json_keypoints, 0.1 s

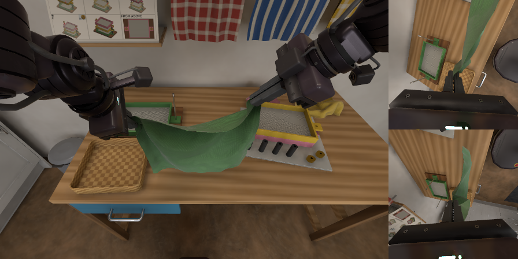R 429 -135 375, 29 50 -81, -94 0 -34, 2. L 422 149 311, 45 -9 -89, -88 -22 -43, 2. Base. Head 0 47. Camera 134 0 597, 68 0 -73, 0 -100 0
{"right": {"points": [393.3, -195.0, 472.9, 438.8, -134.6, 379.1, 418.4, -134.7, 371.7]}, "left": {"points": [367.2, 159.9, 417.3, 412.0, 146.8, 306.3, 431.1, 151.5, 315.6]}, "base": [0.0, 0.0, 0.000], "head": [-0.001, 0.820]}

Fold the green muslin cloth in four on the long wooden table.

{"right": {"points": [386.4, -203.8, 471.2, 431.0, -143.5, 377.0, 412.2, -143.5, 370.1]}, "left": {"points": [366.7, 162.1, 449.0, 410.0, 150.6, 337.2, 428.0, 152.7, 345.8]}}
